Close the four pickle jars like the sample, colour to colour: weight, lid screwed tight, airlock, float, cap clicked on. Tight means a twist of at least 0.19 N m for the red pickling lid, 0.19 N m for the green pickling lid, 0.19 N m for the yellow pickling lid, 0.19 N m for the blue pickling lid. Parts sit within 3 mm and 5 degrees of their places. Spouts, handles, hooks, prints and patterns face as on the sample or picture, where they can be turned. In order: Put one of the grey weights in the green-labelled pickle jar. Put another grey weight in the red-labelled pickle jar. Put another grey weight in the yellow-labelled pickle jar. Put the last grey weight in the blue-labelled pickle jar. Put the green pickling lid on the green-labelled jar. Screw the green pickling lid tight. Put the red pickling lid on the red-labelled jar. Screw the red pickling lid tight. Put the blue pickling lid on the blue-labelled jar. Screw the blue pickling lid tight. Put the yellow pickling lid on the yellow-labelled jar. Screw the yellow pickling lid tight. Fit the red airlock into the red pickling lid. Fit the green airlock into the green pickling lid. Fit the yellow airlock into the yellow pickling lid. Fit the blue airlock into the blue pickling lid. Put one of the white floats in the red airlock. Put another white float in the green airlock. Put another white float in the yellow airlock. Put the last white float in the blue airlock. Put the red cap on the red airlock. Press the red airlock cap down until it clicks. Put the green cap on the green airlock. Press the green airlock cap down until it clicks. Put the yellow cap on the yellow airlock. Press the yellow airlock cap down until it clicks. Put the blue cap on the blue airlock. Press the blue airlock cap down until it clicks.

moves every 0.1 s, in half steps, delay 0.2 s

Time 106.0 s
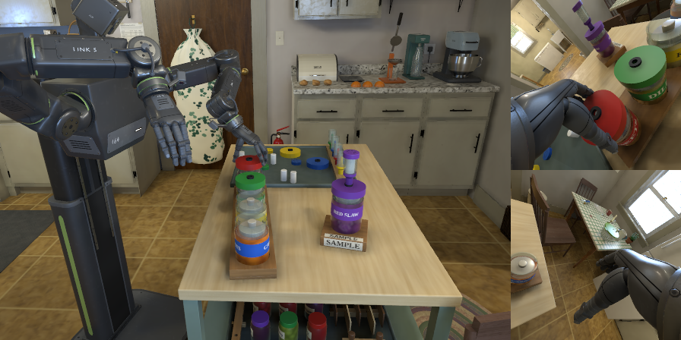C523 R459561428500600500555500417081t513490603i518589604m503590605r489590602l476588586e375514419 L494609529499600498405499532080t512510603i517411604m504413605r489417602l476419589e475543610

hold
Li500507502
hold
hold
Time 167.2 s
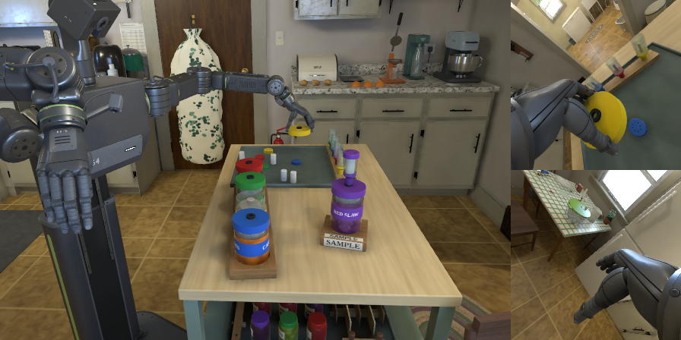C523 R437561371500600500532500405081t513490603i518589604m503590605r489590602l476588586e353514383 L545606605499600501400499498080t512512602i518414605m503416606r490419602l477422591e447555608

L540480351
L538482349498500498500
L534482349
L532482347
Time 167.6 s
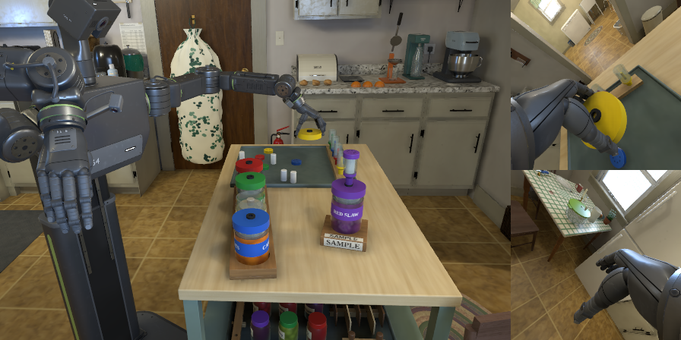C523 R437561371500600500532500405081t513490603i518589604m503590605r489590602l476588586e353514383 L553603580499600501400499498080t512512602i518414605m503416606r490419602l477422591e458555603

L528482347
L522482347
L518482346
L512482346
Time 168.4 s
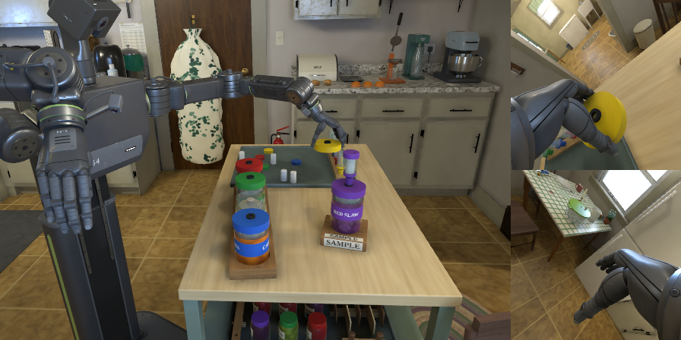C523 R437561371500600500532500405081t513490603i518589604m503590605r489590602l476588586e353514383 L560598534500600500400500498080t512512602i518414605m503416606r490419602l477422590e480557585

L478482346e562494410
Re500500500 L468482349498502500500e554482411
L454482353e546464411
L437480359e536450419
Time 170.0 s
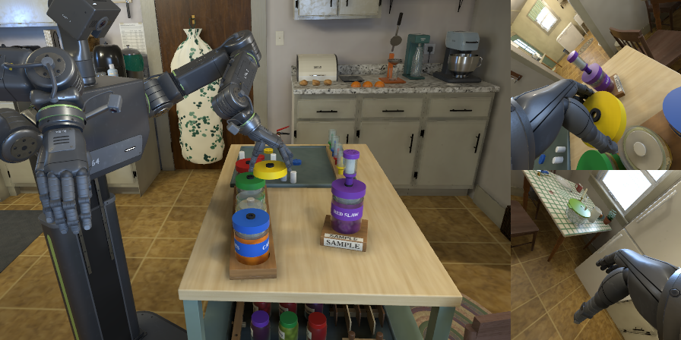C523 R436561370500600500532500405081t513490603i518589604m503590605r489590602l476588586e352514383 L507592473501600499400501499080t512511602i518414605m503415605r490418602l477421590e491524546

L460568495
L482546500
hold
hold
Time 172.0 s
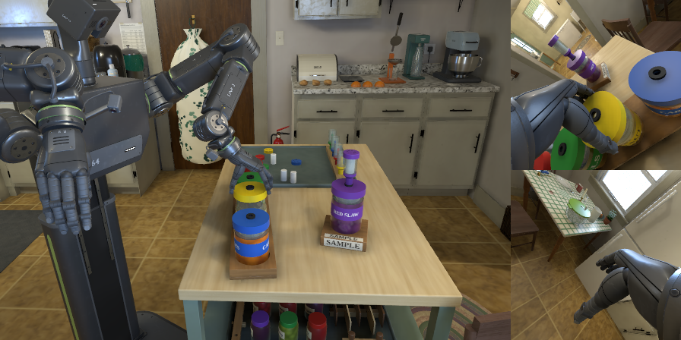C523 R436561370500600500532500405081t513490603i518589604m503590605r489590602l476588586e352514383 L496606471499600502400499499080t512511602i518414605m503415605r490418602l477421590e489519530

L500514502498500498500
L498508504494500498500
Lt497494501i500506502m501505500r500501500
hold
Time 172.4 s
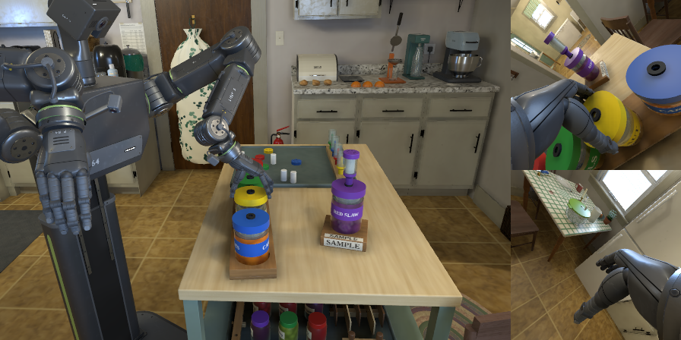C523 R436561370500600500532500405081t513490603i518589604m503590605r489590602l476588586e352514383 L496609471500600502400500499080t513511602i518414605m503415605r490419602l477421590e490521529

hold
hold
L498504502500516500500t498492501i499509502r500502500
L498504502500534500500t498485503i499512503m500507500r500503500e503502526
L498504502500558502500e507514556
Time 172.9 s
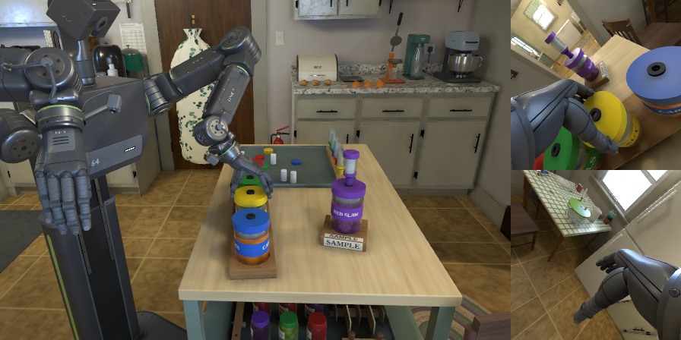C523 R436561370500600500532500405081t513490603i518589604m503590605r489590602l476588586e352514383 L496609471500600500400500499080t512511602i519413605m503415605r490418602l477421590e490521530

L496504502500580502500t498485503r501504501e516542592
L494504502500606502500e521580632
L494506504498628502500e514608656
L494506506498638500500t500484503i498511503r501502500e502618656
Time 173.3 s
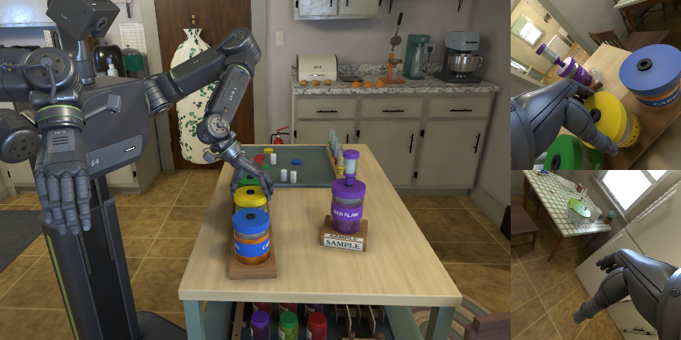C523 R436561370500600500532500405081t513490603i518589604m503590605r489590602l476588586e352514383 L496609470500600501404499528080t511512602i519413605m503416605r489419602l477421590e492525541

L496506508498640498500e491604630
L496506508498628498500e486574594
L498506506498612498500e489548556
L498506506498596500500t501485503m501508501r501504501
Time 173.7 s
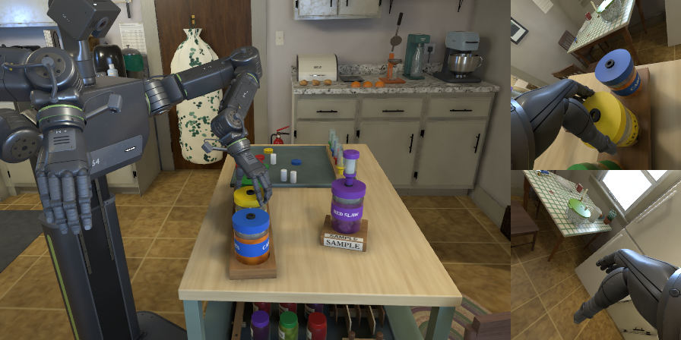C523 R436561371500600500532500405081t513490603i518589604m503590605r489590602l476588586e352514383 L495609470499600501438498578080t511511603i518413605m502415605r489418602l477421590e493538558

L498504506498588500500
L500506506498592500500
L500506506500604500500t500486503r501502500
L500506508500622502500
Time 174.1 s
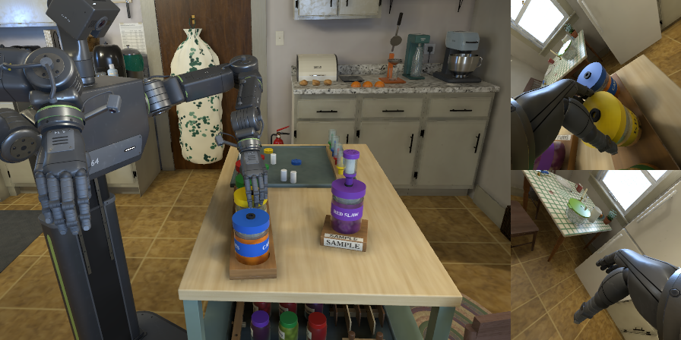C523 R436561370500600500532500405081t513490603i518589604m503590605r489590602l476588586e352514383 L495609471501600501494499600080t512511603i518413605m502415605r489419602l477421590e492544565

L498506508500638502500
L498506508500648504500e532532413
L500506508498654504500t498486502m501507500r501503500e532520395
L500506508500652502500e527502381
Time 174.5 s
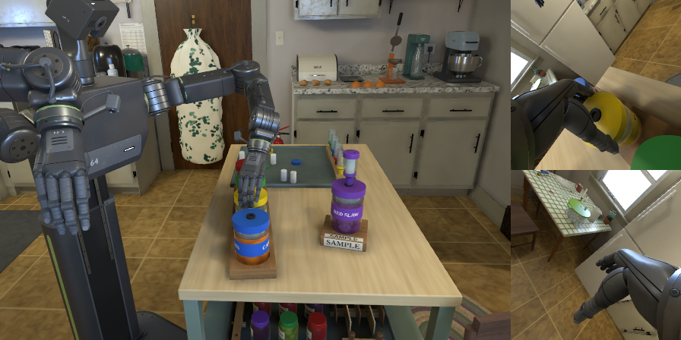C523 R436561370500600500532500405081t513490603i518589604m503590605r489590602l476588586e352514383 L495609471501600502545498589080t513511603i518412605m503416605r489419602l477421590e494548561

L500506508500646502500e517466374
L500506506500612502500e507454394
hold
L500504504500532500500
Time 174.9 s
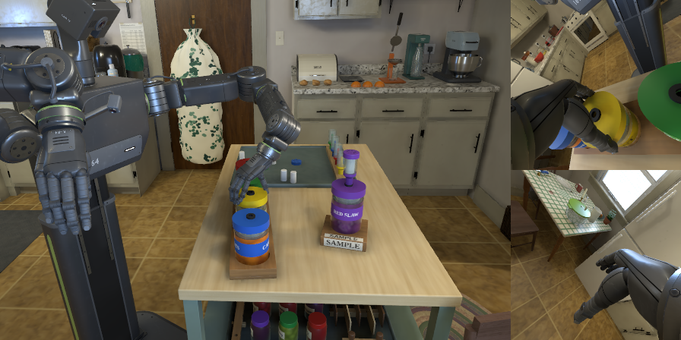C523 R436561370500600500532500405081t513490603i518589604m503590605r489590602l476588586e353514383 L495609472501600500595499532080t512511603i518413605m503415605r489419602l477421590e498549546

hold
hold
hold
L500502502t498488502i498511502
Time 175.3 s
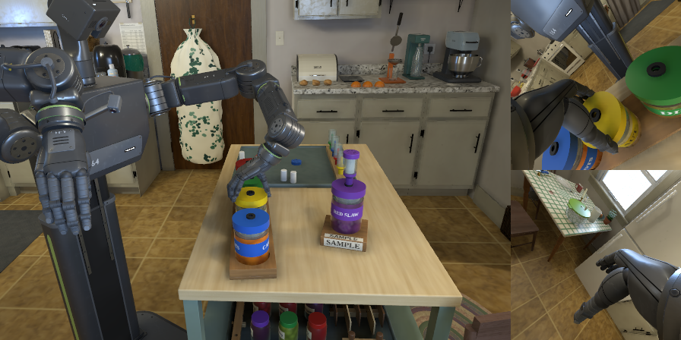C523 R436561370500600500532500405081t513490603i518589604m503590605r489590602l476588586e352514383 L495609472500600500600500503080t513511603i518413605m503416605r489419602l477421590e498544538

L500500502t499495501i499504501m501503500r500501500l500499500
L500498502t500501500i500499500m500499500r500499500e500492490
L500498502t500501500
L500496502t500501500i500498499m500498500r500498500l500498499
L500496502500494500500t500501500i500498499m500498500r500497500l500498499
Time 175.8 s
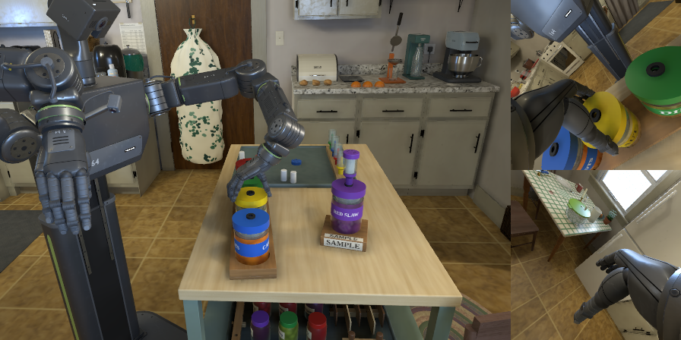C523 R436561370500600500532500405081t513490603i518589604m503590605r489590602l476588586e352514383 L495609472500600500600500502080t512513602i518412605m502415605r489418602l477420590e498544537

L500496502500458500500t500503499i500495498m500495500r500495500l500496498
L500498502500418500500t500506497i500487493m500491497r500487497l500490494
L500498500500382500500t500504498i499486491m501492497
L498498502500364500500t500501499i499494496l500493495e483514610
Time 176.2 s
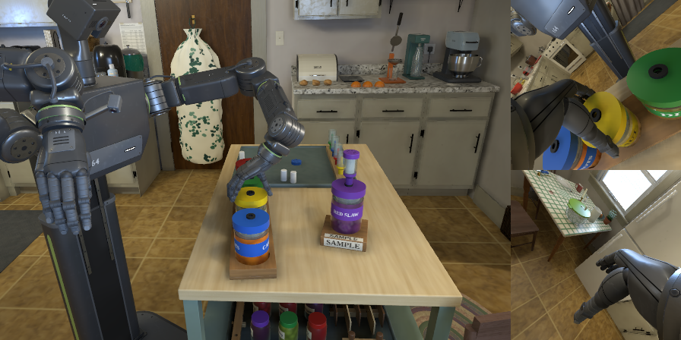C523 R436561370500600500532500405081t513490603i518589604m503590605r489590602l476588586e352514383 L495609472501600500599499512080t512515601i518409604m502411605r489414602l477417588e498542538

L498498500498358500500t500498500i500503500l499495497
L498496500498356500500i500505502
L498496498496362500500i500504503e472500583
L496494498494372502500e476506565
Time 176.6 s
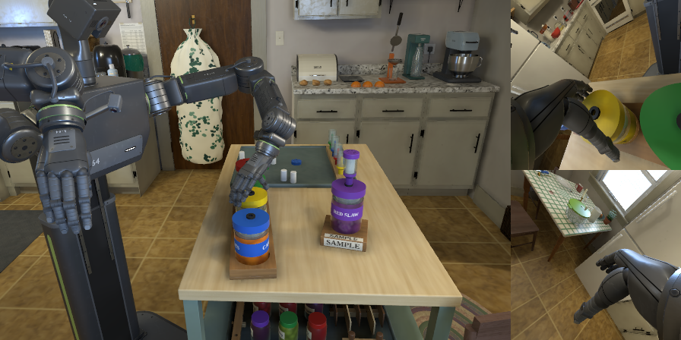C523 R436561371500600500532500405081t513490603i518589604m503590605r489590602l476588586e352514383 L495609472501600502569498572080t512517600i518402599m503404602r489404599l476407582e496543553

L494494496494392502500i500501501e481506550
L496494496494408502500e489510530
L496496496496416500500
L498498498498414500500
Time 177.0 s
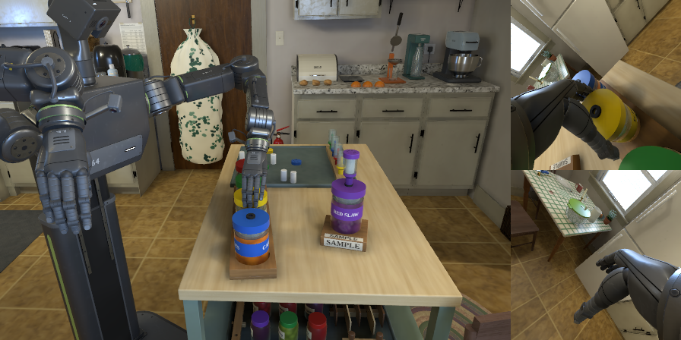C523 R436561371500600500532500405081t513490603i518589604m503590605r489590602l476588586e352514383 L495609472500600502506498600080t512517600i518405601m503404602r489404599l476406582e491543565

L498498498498400498500
L498498498498382498500
L500496496498368498500e524498435
L502494496496366498500t501498502i500504503m500504502r501504502l501507505
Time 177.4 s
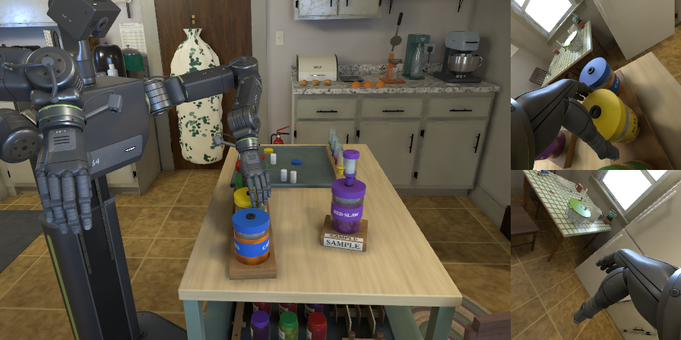C523 R437561370500600500532500405081t513490603i518589604m503590605r489590602l476588586e352514383 L495609472499600502465498594080t512517600i518405601m503404602r489404599l476406582e491544566

L504496496496398496500t501495503i500507503m500506503r501506503l501508505e524490423
L502500496496438496500t500494503i500507503r500506503
L500502498t500492503i500505502m500506501r500506502l500503502
Lt500494502i500501500m500506500r500505500
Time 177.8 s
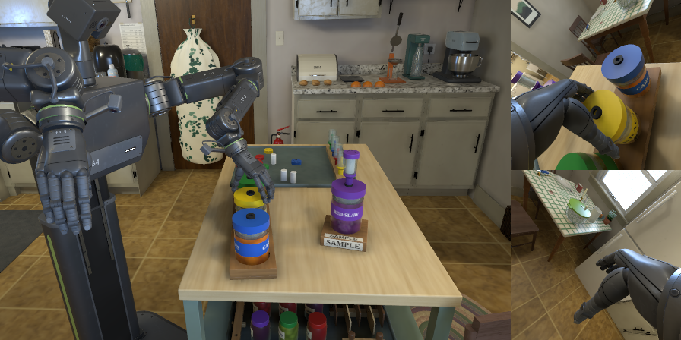C523 R437561370500600500532500405081t513490603i518589604m503590605r489590602l476588586e352514383 L495609471499600500415499552080t513513602i518410604m503409605r490409602l477414587e495543554

Lt500499500i500498499r500505500
Lt500497501i499500500m500501500r500504500l500502501
Lt500489503i499504502m500503501
Lt500481504i500509503m500506501
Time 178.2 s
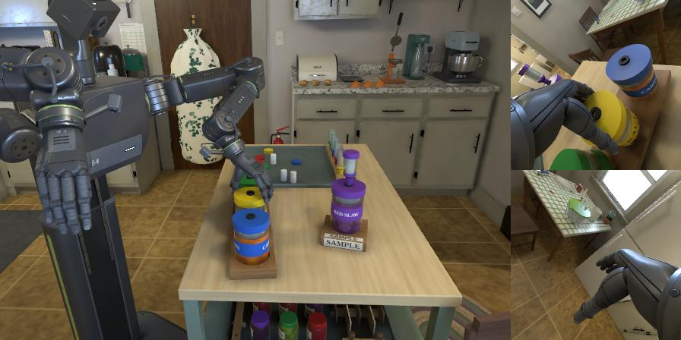C523 R436561370500600500532500405081t513490603i518589604m503590605r489590602l476588586e352514383 L495609471500600500413500549080t512511603i518410603m504412605r490415602l477415587e496543553

Lt500478504i500510503m500507501
L500502502m500508501
L500502502500502500500t500476504i499512503m500509501r500503500
L500504502500516500500t501470503i499515503m500511501r500504501
L500506502500532500500t501468503r500504501
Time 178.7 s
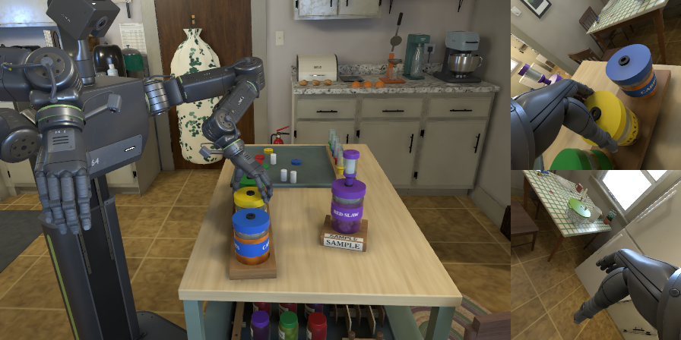C523 R436561370500600500532500405081t513490603i518589604m503590605r489590602l476588586e352514383 L495609471500600500413500549080t512509604i518411604m503412605r489416602l477416588e496543553

L500506504500552500500t500468503r501504501
L500506504500570500500e483502550
L500506504500590500500
L500506504500608500500
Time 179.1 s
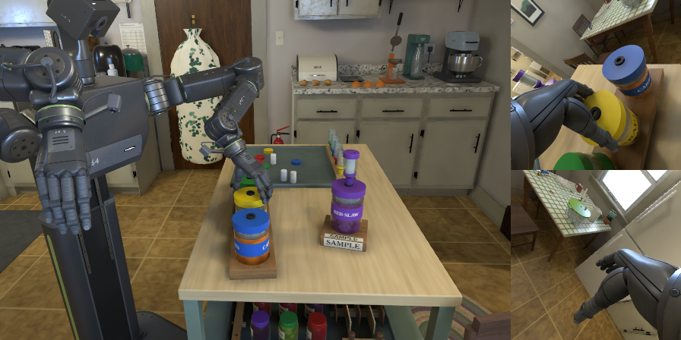C523 R436561370500600500532500405081t513490603i518589604m503590605r489590602l476588586e353514383 L495609471499600500419499559080t513509604i518412604m503412605r489417603l477416588e495544556

L500506506500612500500e483510542
L500506506498610500500
L502506504496604500500t498470502m501513501
L502506504496600500500
